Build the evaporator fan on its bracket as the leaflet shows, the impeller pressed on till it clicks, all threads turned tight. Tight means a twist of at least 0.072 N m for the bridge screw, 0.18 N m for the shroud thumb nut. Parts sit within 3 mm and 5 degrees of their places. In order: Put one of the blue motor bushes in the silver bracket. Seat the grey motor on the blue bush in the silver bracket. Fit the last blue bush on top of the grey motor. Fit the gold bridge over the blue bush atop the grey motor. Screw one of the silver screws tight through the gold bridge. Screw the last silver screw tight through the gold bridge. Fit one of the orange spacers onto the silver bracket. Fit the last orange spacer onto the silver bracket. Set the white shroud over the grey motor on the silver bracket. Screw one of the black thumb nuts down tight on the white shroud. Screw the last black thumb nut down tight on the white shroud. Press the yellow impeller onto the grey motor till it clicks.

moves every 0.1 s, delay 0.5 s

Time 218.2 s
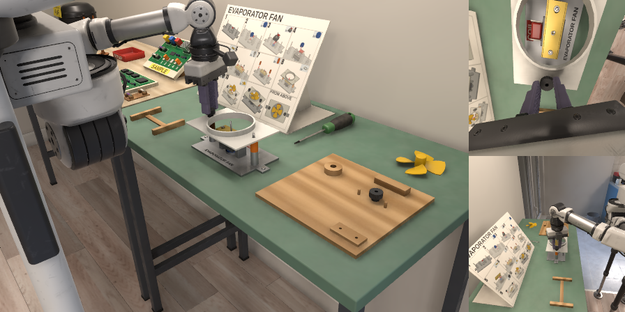C529 R480603490500600500432500427024e391558478

hold
hold
R500500500500513500500
R500500500500525500500
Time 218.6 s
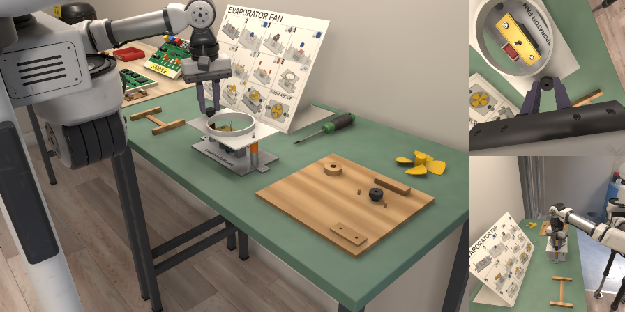C529 R480603490500600500412500452024e391558479

R500500500500523500500
hold
hold
hold
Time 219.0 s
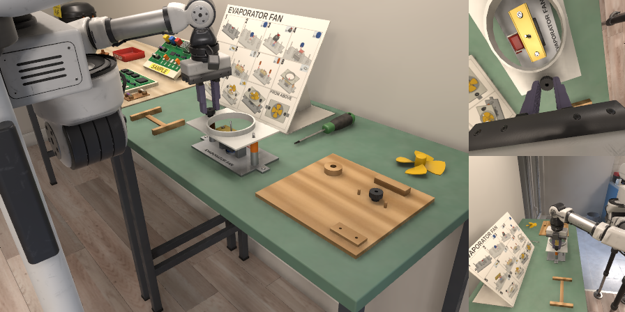C529 R480603490500600500411500454024e391558479

R500500500500502500510
R500500500500502500509
hold
hold
